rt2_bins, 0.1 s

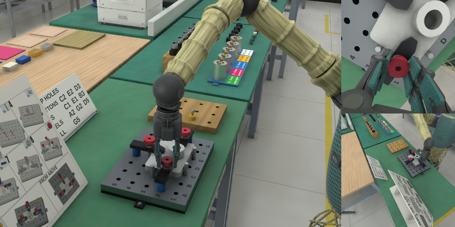R 734 23 119, -1 0 -100, -100 5 1, 34. Base. Camera 780 1008 815, -5 -88 -48, -100 4 3

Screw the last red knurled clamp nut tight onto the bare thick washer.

0 128 128 127 128 128 88 185 128 128 128
